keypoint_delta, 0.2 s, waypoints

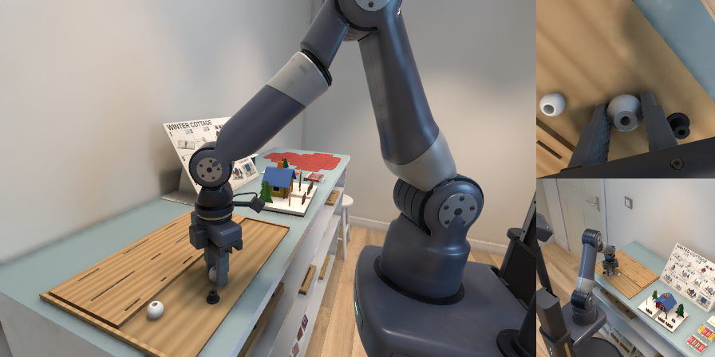R -91 336 433, 0 100 0, 66 0 -75, 30. Base. Camera 356, 1 30 95, 100 -3 0

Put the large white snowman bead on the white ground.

R511460520518500477478500523 B500501500
